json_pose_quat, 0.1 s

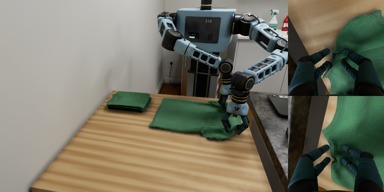R 338 234 873, 5 26 -97, 51 -84 -19, 30, tips 19 -23 131, 19 23 131, -19 23 131, -19 -23 131. L 529 265 873, 0 0 -100, -5 -100 0, 29, tips 18 23 131, 19 -23 131, -19 -23 131, -19 23 131. Base. Camera 1440 271 1425, -81 -39 -43, -43 90 -2
{"right": {"position": [0.338, 0.234, 0.873], "rotation": [0.118, -0.957, -0.260, -0.058], "gripper": 0.030, "thumb": [0.019, -0.023, 0.131], "index": [0.019, 0.023, 0.131], "middle": [-0.019, 0.023, 0.131], "ring": [-0.019, -0.023, 0.131]}, "left": {"position": [0.529, 0.265, 0.873], "rotation": [0.002, -1.000, 0.027, -0.001], "gripper": 0.029, "thumb": [0.018, 0.023, 0.131], "index": [0.019, -0.023, 0.131], "middle": [-0.019, -0.023, 0.131], "ring": [-0.019, 0.023, 0.131]}, "base": [0.000, 0.000, 0.000]}

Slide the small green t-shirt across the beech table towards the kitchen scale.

{"right": {"position": [0.339, 0.234, 0.873], "rotation": [0.118, -0.957, -0.260, -0.059], "gripper": 0.035, "thumb": [0.019, -0.025, 0.131], "index": [0.019, 0.026, 0.131], "middle": [-0.019, 0.031, 0.132], "ring": [-0.019, -0.026, 0.131]}, "left": {"position": [0.530, 0.265, 0.873], "gripper": 0.035, "thumb": [0.018, 0.026, 0.131], "index": [0.019, -0.026, 0.131], "middle": [-0.019, -0.026, 0.131], "ring": [-0.019, 0.026, 0.131]}}
